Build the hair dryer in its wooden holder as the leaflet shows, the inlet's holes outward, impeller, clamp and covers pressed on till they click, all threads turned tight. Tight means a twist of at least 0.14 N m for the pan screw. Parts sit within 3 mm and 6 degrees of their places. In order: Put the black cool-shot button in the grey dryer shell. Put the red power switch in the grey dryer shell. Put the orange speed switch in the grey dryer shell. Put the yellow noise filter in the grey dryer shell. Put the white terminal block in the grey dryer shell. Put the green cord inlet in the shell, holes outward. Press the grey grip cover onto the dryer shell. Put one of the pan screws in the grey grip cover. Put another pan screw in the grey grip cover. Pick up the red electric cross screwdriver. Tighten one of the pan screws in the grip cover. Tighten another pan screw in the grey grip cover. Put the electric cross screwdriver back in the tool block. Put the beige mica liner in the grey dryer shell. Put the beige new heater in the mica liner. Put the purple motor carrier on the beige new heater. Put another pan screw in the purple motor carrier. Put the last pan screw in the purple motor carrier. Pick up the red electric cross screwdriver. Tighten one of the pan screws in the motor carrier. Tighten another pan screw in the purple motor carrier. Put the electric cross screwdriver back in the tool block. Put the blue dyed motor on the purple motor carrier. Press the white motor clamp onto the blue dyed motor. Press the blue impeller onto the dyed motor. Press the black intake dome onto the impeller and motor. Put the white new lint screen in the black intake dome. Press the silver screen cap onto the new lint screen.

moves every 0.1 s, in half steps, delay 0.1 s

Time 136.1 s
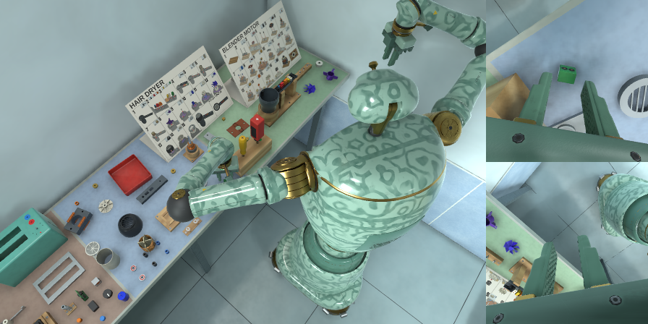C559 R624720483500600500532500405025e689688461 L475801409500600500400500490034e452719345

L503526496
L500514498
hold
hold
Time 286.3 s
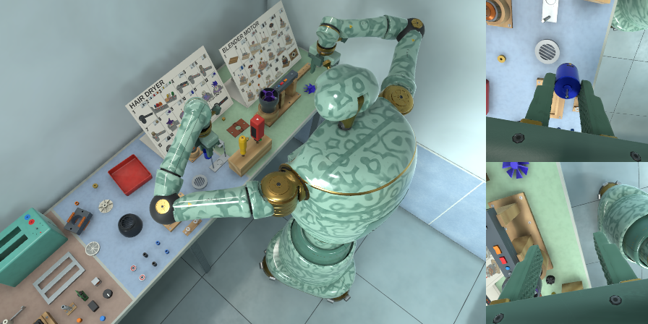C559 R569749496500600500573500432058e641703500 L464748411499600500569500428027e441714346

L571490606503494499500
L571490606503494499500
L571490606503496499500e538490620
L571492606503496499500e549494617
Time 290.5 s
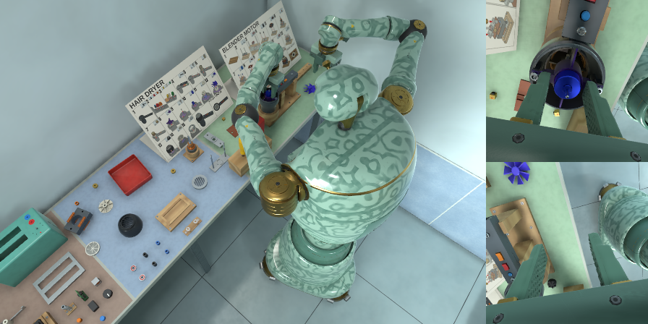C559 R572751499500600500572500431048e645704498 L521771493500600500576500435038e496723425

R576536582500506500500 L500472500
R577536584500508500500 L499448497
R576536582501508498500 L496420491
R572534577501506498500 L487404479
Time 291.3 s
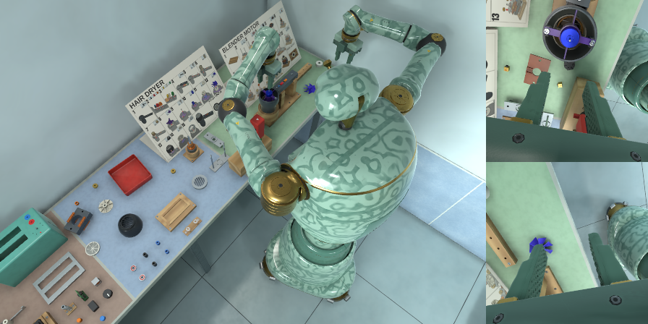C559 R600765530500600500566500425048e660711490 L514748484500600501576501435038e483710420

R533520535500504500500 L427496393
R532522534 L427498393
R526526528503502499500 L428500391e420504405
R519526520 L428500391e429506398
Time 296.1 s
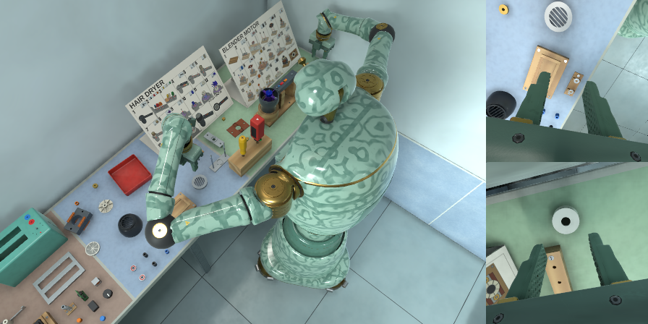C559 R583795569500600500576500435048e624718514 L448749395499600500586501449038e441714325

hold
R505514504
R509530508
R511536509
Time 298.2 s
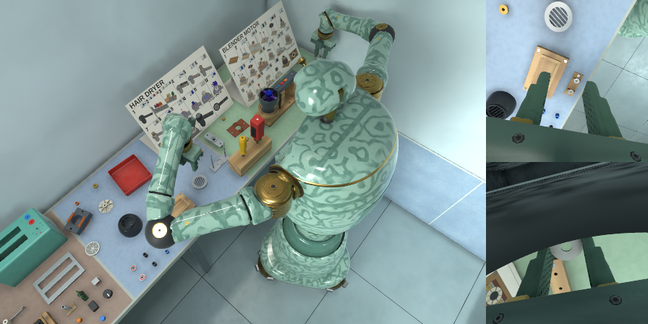C559 R585792571500600501576501435033e625718513 L448749395500600500586500449038e441714325

R471398466
R453414441
R437440423
R428464411497502500500
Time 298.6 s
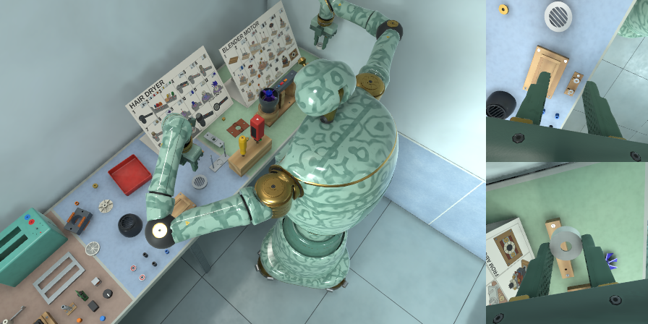C559 R579771564500600501576501435033e630713511 L448749395500600500586500449038e441714325

R424478407
R422482405e481488510
R422484405
R424482404
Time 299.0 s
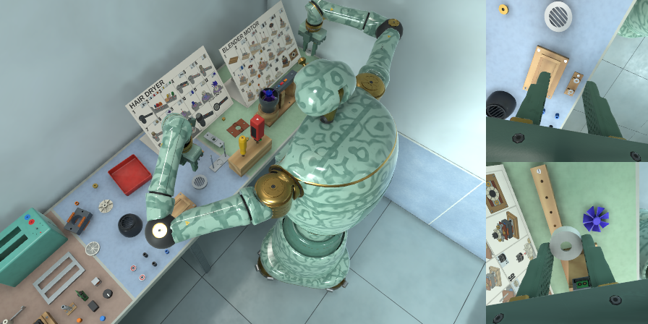C559 R563765545500600501575500434033e628712512 L448749395499600500586500449038e441714325

R422484403
R422484403
R421482404
R424482407498502499500
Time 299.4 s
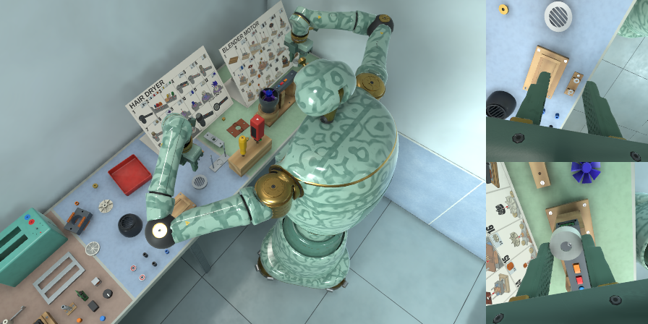C559 R547761525500600501575501434033e619710516 L448749395499600500586500449038e441714325

R433486414
R441488426e433486510
R451490437499500502500
R458494447
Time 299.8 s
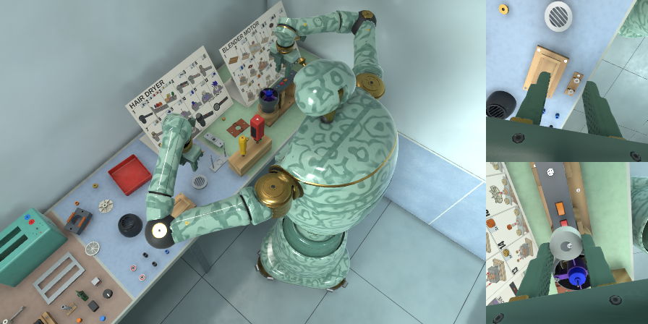C559 R532758507501600500575500434033e604707519 L448749395499600500586500449038e441714325

R461498453
R464502455
R471512463
R479520472
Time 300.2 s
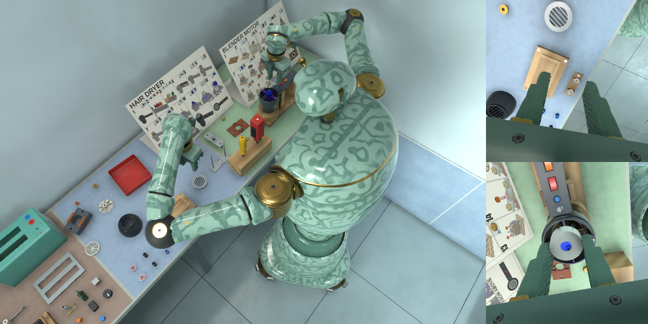C559 R523757497500600500575500434033e592706519 L448749395499600500586501449038e441714325

R490516484
hold
hold
hold
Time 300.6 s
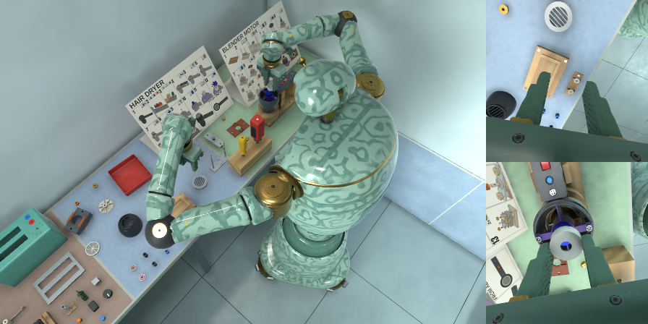C559 R520760493500600500575500434033e588708519 L448749395499600500586501449038e441714325

R494512501
R490526500
R492528501
R496522499
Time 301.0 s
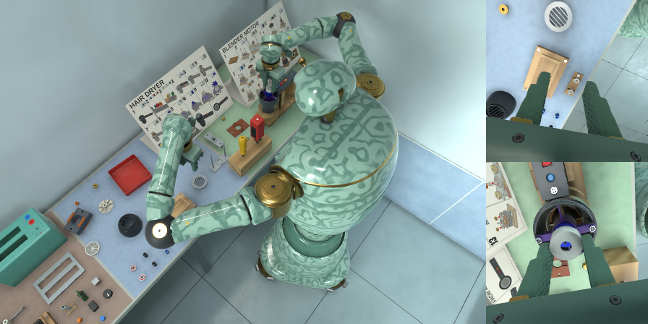C559 R519764493500600500575500434033e587709519 L448749395500600500586500449038e441714325

R498518499
R501516498
R500510500
hold
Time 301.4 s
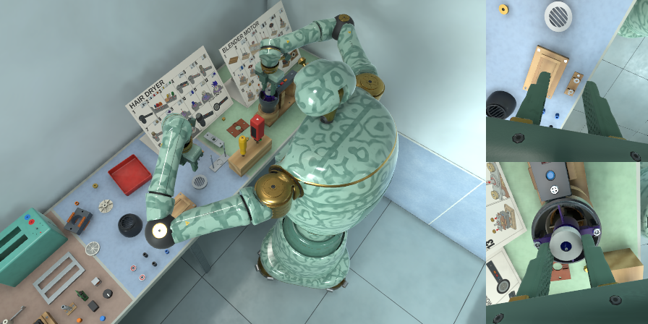C559 R519767493500600500575500434033e586711519 L448749395499600500586501449038e441714325

hold
hold
R501506498
R501512498
R500510500
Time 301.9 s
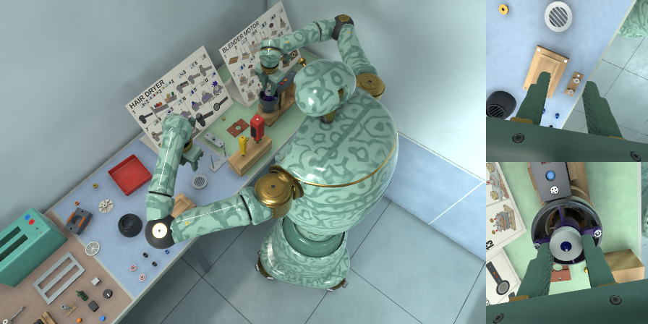C559 R519768493500600500575500434033e586712519 L448749395500600500586501449038e441714325

hold
R502504501
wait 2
R502510501
R502518501
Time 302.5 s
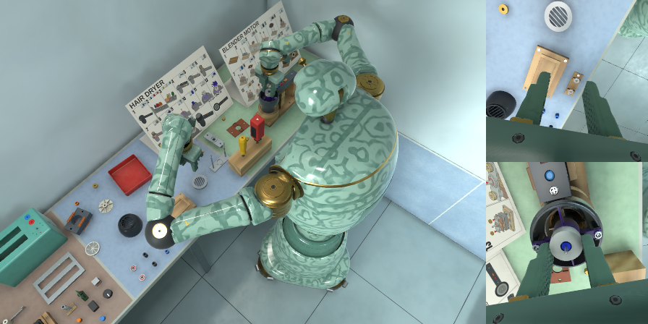C559 R519769493500600500575500434033e586712519 L448749395500600500586501449038e441714325

R502524501
R502528501
R502530501
R502526501
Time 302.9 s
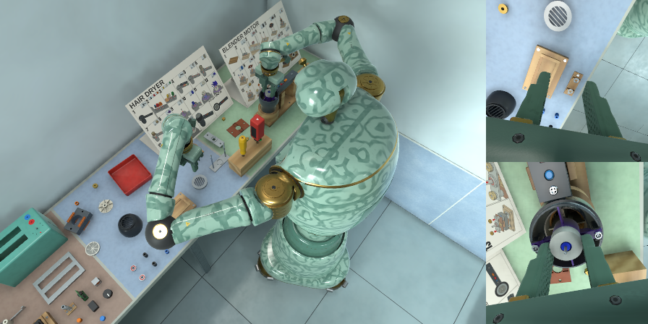C559 R518770493500600501575501434033e586713519 L448749394499600500586501449038e441714325

R502514501
R502502501
R502500501
hold
hold
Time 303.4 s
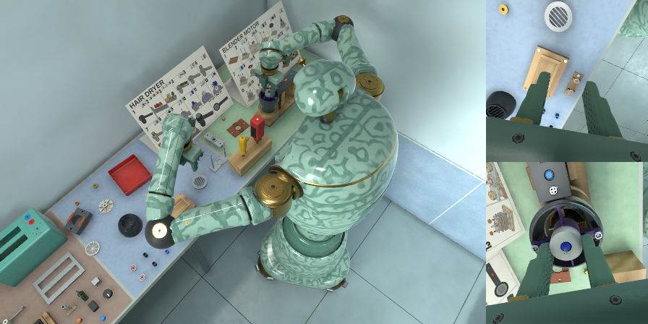C559 R518770493500600500575500434033e586713519 L448749395500600500586500449038e441714325

hold
R502500501500500500511
hold
R500498500
hold
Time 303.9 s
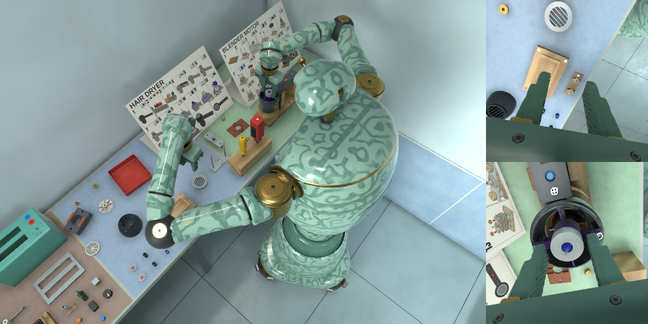C559 R519770493500600500575500434044e586713519 L448749395499600500586501449038e441714325

R501498498
hold
R501496498
R500476500
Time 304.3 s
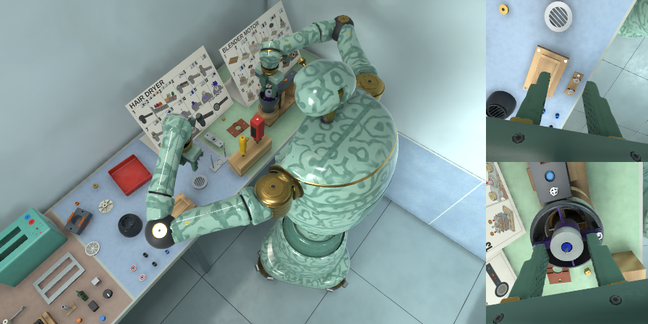C559 R519770493500600500575500434044e586713519 L448749395499600500586501449038e441714325

R502454501
R515450510500496500500
R530458520500494500500
R543472530500492500500
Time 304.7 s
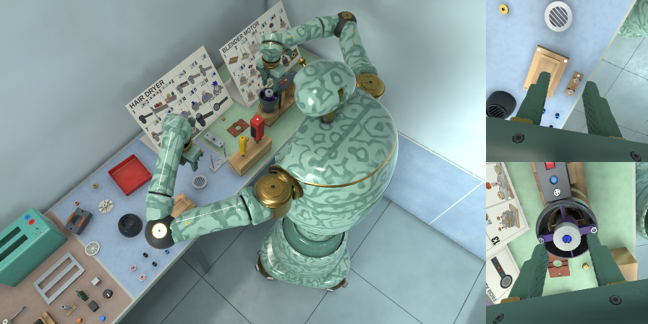C559 R521761494500600500576500435044e588709519 L448749395500600500586500449038e441714325

R550484533498492499500
R553494536498490499500
R556496538500490500500
R569498548500488500500
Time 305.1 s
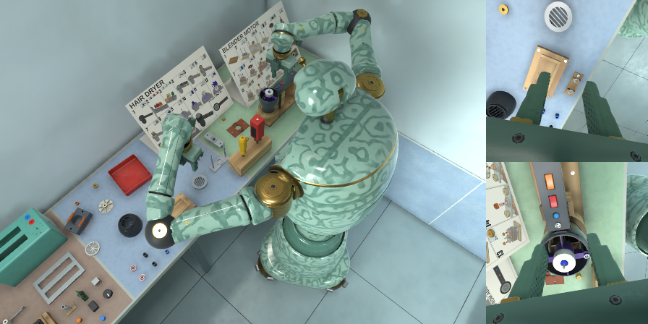C559 R531758502500600500580500441044e600707519 L448749395500600500586500449038e441714325

R584498561500486500500
R596500568501482498500
R602502571501480498500
R601516569501482498500
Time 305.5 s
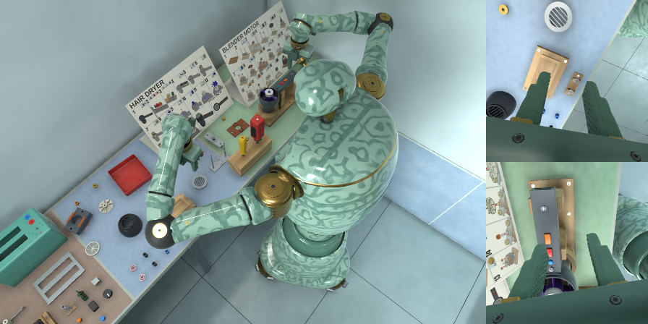C559 R550758515499600500587500450044e620708515 L448749395500600500586500449038e441714325

R592534565501484498500
R569560548501488498500
R544580531500492500500
R521592515
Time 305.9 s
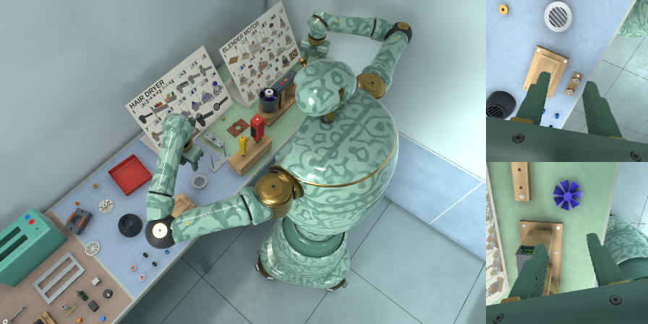C559 R567767527499600500592500460044e636713508 L448749395500600500586501449038e441714325

R507596504
R500584500501500498500
R500562500
R500534500
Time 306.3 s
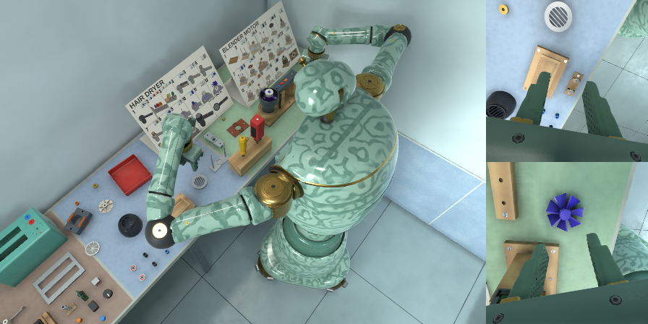C559 R569786529500600500592499461044e637716507 L448749395499600500586501449038e441714325

hold
hold
hold
hold
R502520504500500500488
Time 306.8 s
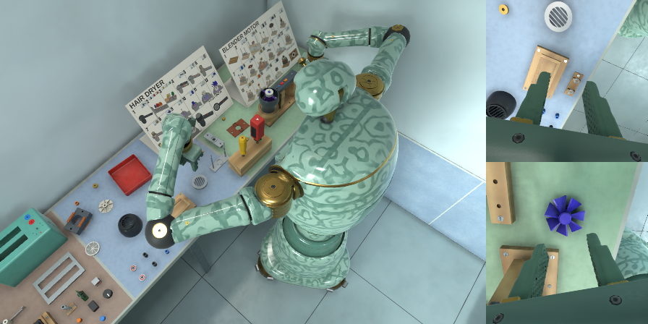C559 R569789529500600500592500461044e636716508 L448749395499600500586501449038e441714325

R504540508
R507552511
R507552511
R505546507
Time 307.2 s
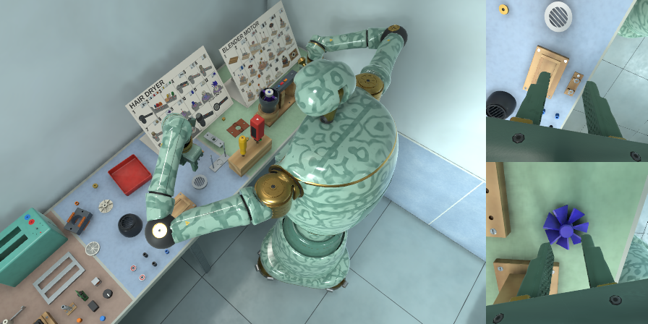C559 R569798531500600500592500461032e634717509 L448749395500600500586500449038e441714325

R502534504
R502518501
hold
hold
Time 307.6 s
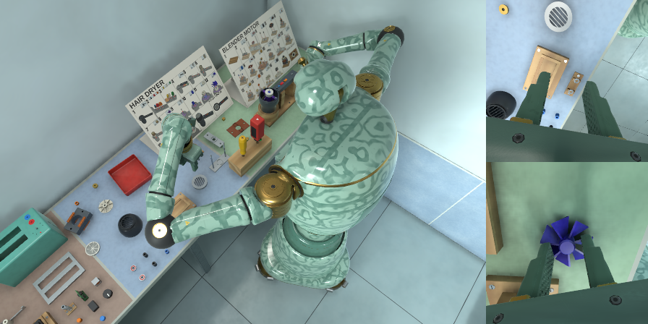C559 R570804531500600500592500461032e632719510 L448749395499600500586501449038e441714325

R500498500
R500498500502500501477
hold
hold
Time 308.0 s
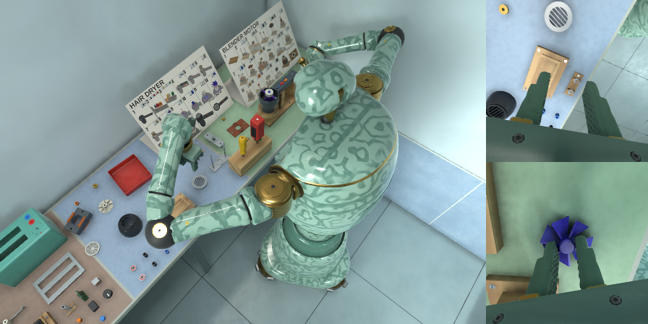C559 R570804531500600500592500461017e632719510 L448749395500600500586500449038e441714325

R500500500
R500498500
R500482500
R500460500
R501430498
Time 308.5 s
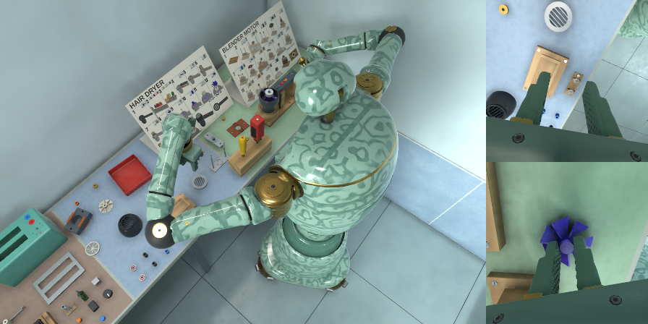C559 R570802532500600501592501461016e633718509 L448749395500600500586500449038e441714325

R501404498
R498386499
R495378496
R480382484498504499500
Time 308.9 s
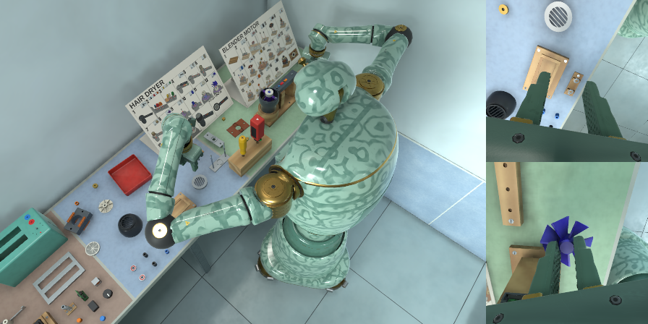C559 R570780531499600501592501461016e638716507 L448749395499600500586501449038e441714325

R460392470498508499500
R434414451498512499500e450472529 Le500498500
R417438437498514499500
R408456430500516500500
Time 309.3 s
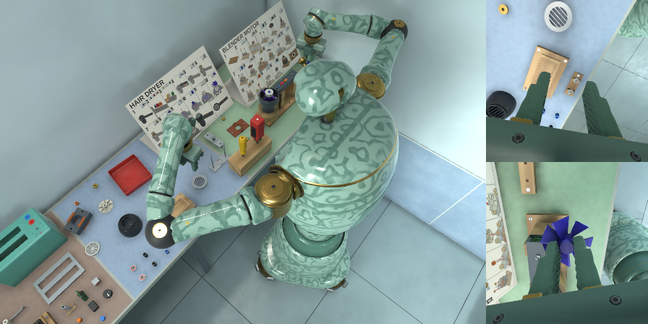C559 R559760524500600500589501455016e633712510 L448749395499600500586501449038e441714325

R403468426500516500500
R401470425499516502500
R403472426499518502500
R408478430499516502500
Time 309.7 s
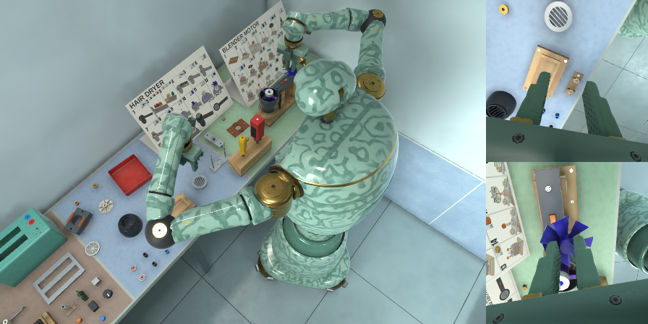C559 R538752508500600501583500444016e613706517 L448749395499600500586501449038e442714325

R415488436499514502500
R432506450499512502500
R451522462499510502500
R472536477
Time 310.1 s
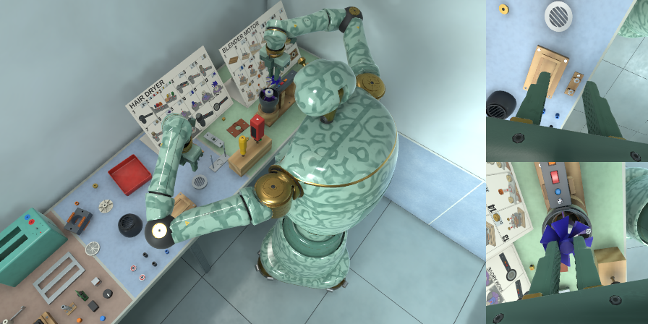C559 R522752496500600500577500436016e592704519 L448749395499600500586501449038e442714325

R486540489
R494526495
hold
hold
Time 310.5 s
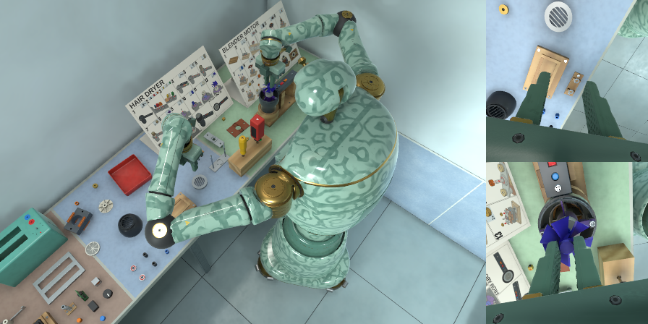C559 R519758493500600500576500435016e587708519 L448749395499600500586501449038e442714325

hold
R503508500500502500500
R503516500
R503518500
R503516500
